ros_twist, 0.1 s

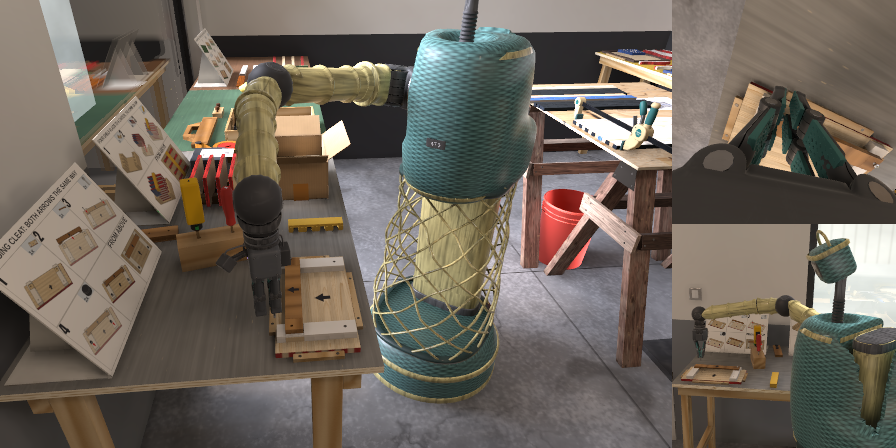R 953 -23 94, 0 0 -100, -67 -75 0, 8. Base. Camera 1473 479 695, -72 -47 -51, -55 83 0

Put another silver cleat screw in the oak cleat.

twist: {linear: {x: -0.003, y: 0.081, z: -0.019}, angular: {x: 0.00, y: 0.00, z: 0.00}}
gripper: {position: 0.000}
cmd_vel: {linear: {x: 0.000, y: 0.000}, angular: {z: 0.00}}
